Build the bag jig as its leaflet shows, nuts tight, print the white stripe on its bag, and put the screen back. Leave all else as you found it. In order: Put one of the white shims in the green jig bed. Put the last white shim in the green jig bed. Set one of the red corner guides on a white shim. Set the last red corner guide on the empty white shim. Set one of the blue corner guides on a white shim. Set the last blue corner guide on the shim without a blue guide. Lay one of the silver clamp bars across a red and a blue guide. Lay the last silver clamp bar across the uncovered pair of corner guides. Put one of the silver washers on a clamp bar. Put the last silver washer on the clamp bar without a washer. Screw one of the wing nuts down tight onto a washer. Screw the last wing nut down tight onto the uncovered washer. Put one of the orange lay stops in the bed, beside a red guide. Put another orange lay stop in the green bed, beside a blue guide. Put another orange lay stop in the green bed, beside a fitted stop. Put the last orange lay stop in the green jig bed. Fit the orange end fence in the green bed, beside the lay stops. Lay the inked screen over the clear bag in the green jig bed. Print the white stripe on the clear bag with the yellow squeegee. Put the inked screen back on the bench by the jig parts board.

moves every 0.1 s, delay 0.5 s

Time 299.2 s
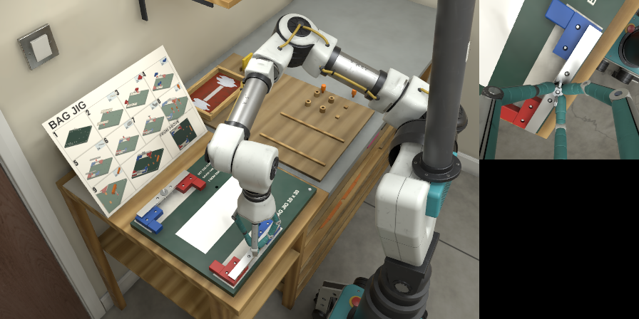C547 R511738399500600499581499441010t500487700i508507699m492508699e534651484

R524500493501480500500t500487499i513506501m487506501
R520499487501481500500t500491498
R513499483500481500500t500497498
R506499481500481499500t500502499i502501500
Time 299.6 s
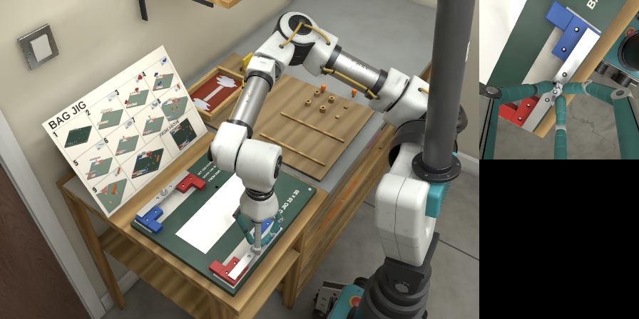C547 R513737400500600500584500446014t500484700i509507699m491508699e535651485

R496499482499480499500t500505499m499500500
R487500486500480500500t500505500
R482500493500480500500t500505500
R479500502500480500500
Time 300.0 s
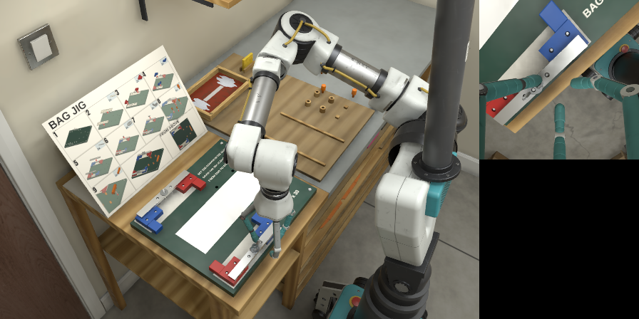C547 R521738399499600500595501469047t500464700i523513700m477514700e535651485

R481500511500481500500t500498501
R484500518500481501500t500496502
R492500523500481501500
R499500525500481500500t500496501
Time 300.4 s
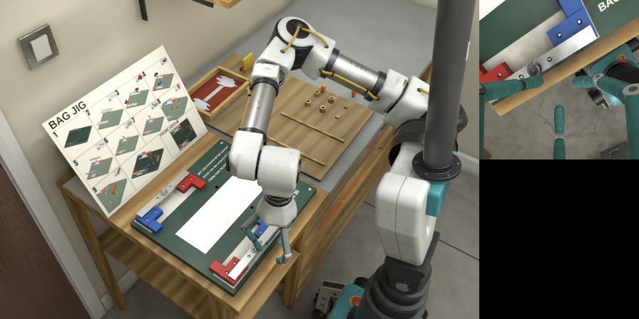C547 R521737395500600500599500488044t500471698i524514700m476514700e533653482

R507499523500481500500
R513499519501481500500
R518499511501481500500e508499515
R519500504501482500500t500504500e504500507
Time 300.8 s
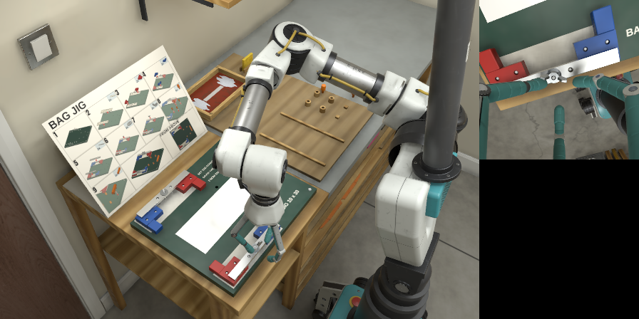C547 R514738398500600500599500514043t500473699i524514700m476514700e533657486

R517500496500482500500
R513500489500481500500t500507499
R506499484500481500500t500506499
R499499481500480499500t500505499
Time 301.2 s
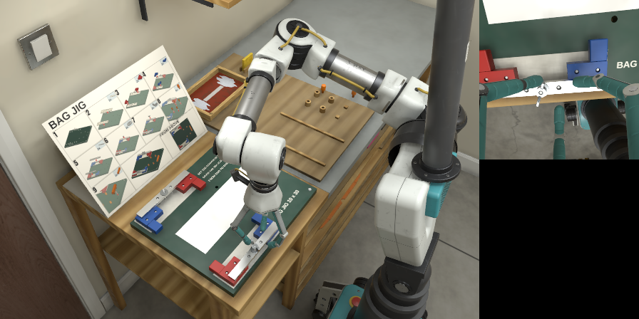C547 R516738406500600500593500537047t500467700i524514700m476514700e536658493

R490499482500480500500
R483500486500481500500
R478500493500481500500t500496500
R476499500500481500500t500494501
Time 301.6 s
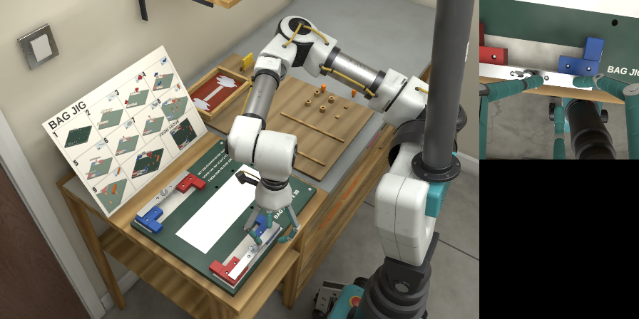C547 R520738406499600500583501556044t500471700i524514700m476514700e536659492

R477499508500481500500t500493501
R481500515500481500500t500494501
R488500520500481501500t500495501
R494499522500482501500t500498500
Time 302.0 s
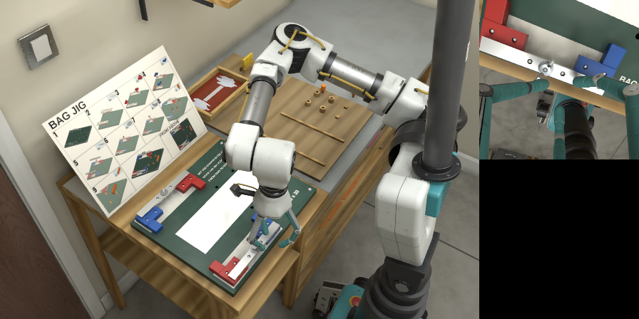C547 R518738401500600500568500574039t500478699i524514700m476514700e533661488

R503499520500482501500t500501500
R509499516501482500500t500504499
R514500508501481500500t500506499
R516500501501481500500t500507499
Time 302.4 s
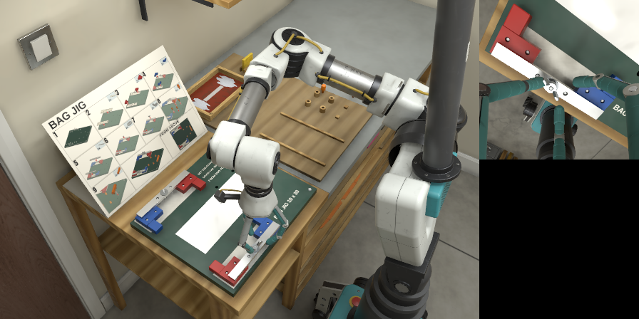C547 R510738404500600500549500587045t500469700i524514700m476514700e533664491

R515500492500481500500t500507499
R512499485500480499500t500505499
R505499479500480499500t500502500
R498499477500480500500t500499501
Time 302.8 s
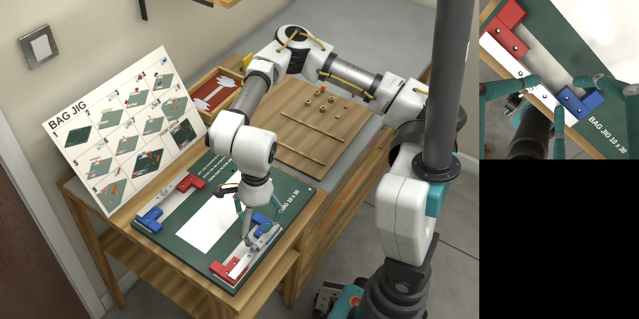C547 R511738411500600500528501596047t500466700i524514700m476514700e536665496

R489500479500481500500t500497501
R483500482500481500500t500493502
R477499489500481500500t500493501
R475499496500481500500t500493501
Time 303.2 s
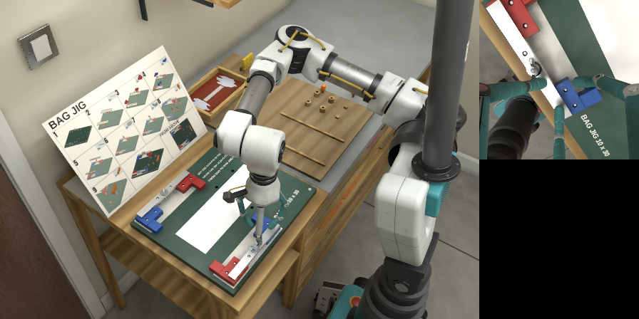C547 R515738409500600500506500600041t500476698i524514700m476514700e535666494

R476499504500481501500
R480500511500482501500
R487500515500482501500
R495500517500482500500t500503500
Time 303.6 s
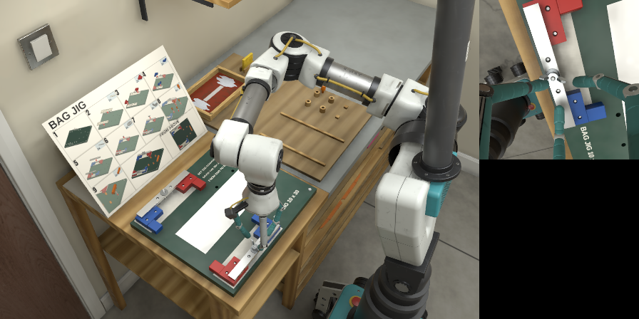C547 R511738403500600500483500598041t500475699i524514700m476514700e531667488

R503500515500481500500t500505499
R510500512501481500500t500506499
R515500505501481500500t500507499
R518499498501481500500t500506499e502499503
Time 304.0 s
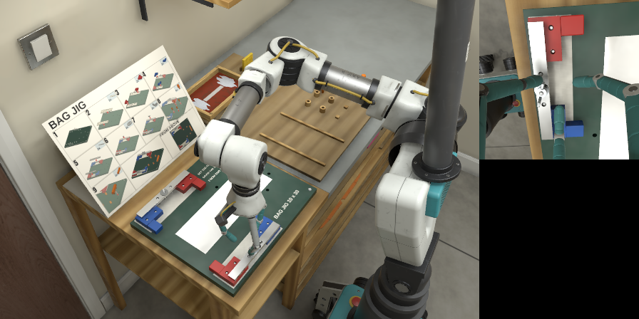C547 R504738404500600500461500592047t500467700i524514700m476514700e532669489

R517500489500480500500e498499496
R513499482500480500500
R505500477500480500500t500496501
R498499477500482500500t500494501
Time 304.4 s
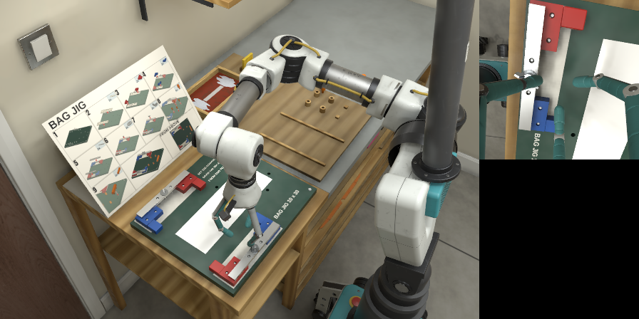C547 R504738409500600499442500581045t500470700i524514700m476514700e534670493

R496499482500488500500t500493501
R497499489500494500500t500494501
Rt500495501
hold
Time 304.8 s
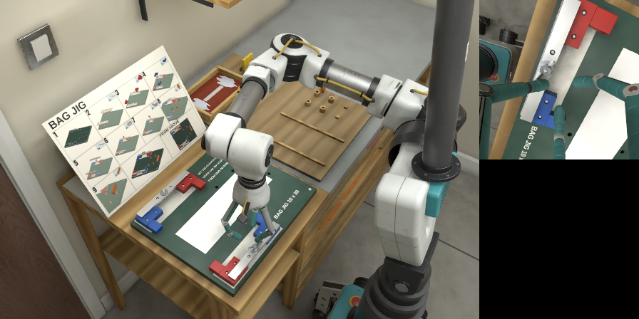C547 R509738406500600500424500565039t500478698i524514700m476514700e532669491

Rt500498500
R500500498500500500500t500502500i497498500m503498500
R501500497500497500500t500505500i495497500m505497500
R503501496500494500500
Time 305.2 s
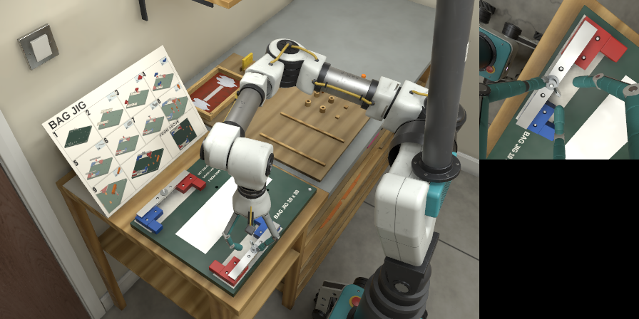C547 R508738402500600500416500554044t500471699i524514700m476514700e530670487

R504501496500492500500t500506500i495497500m505497500
R504501496500492500500t500506500i495497500m504497500
R504501497500492500500t500506500i495497500m505497500
R504501497501493500500t500506500i495497500m505497500
